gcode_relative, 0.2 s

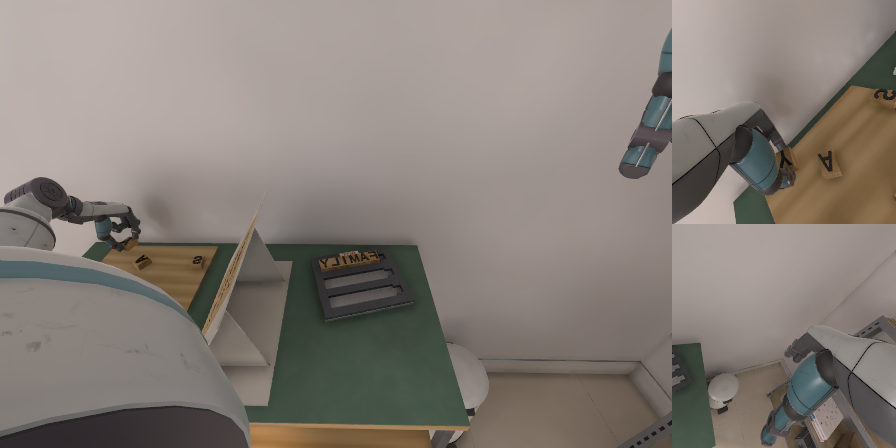R 597 76 1374, 0 0 -100, 100 0 0, 119, tips 21 -14 152, 30 130 154, 6 130 155. L 153 1027 889, 3 2 -100, -88 -48 -4, 18, tips 21 -30 153, 23 -84 154, 9 -54 85. Base. Camera 153 66 1494, 53 60 -60, 75 -66 0

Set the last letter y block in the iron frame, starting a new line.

T2 G91 G1 X20.0 Y-29.5 Z39.2 A-0.3 B0.3 C-8.0 S3.4
T2 M100 (thumb) 0.0 3.1 2.0
T2 M100 (index) -1.0 -2.9 2.0
T2 M100 (middle) 0.0 0.1 -2.7
